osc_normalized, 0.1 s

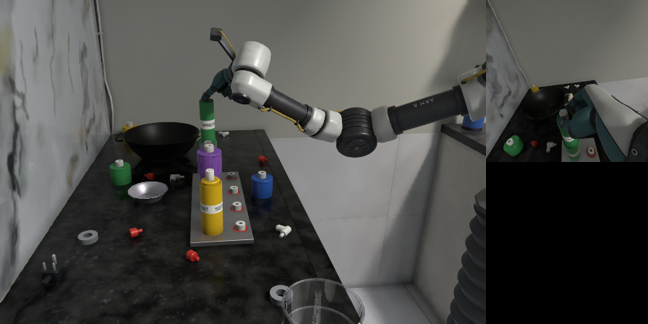R 455 -723 264, 46 -56 -69, -69 -72 12, 3, tips 18 35 123, 16 60 125, 7 45 63, -10 43 56, -22 42 51. Base. Camera 904 256 503, -46 -81 -37, -87 50 0

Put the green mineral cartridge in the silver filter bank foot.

[-0.004, -0.004, -0.004, 0.000, 0.000, 0.000, 1.00, 0.000, 0.000, 0.000, 0.000, 0.000, 0.000, 0.000, 0.000, 0.000, 0.000, 0.000, 0.000, 0.000, 0.000, 0.000, 0.000, 0.000, 0.000]
